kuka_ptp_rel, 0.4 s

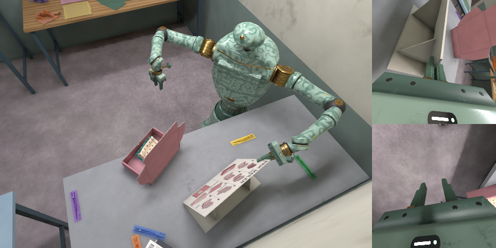R joints 147 85 -128 117 -124 117 -174, 396 -430 983, 0 -1 -100, 25 97 -1, 39. L joints 116 75 -111 101 134 -38 8, 589 316 1010, 58 -59 -56, -32 -80 51, 3. Torso joints 263. Base. Camera 1170 205 2039, -48 -26 -84, -50 87 1

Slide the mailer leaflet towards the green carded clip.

L: PTP_REL {A1 -4.20, A2 1.10, A3 4.89, A4 -8.12, A5 14.21, A6 -10.98, A7 -13.09}
L: GRIP(4.4)
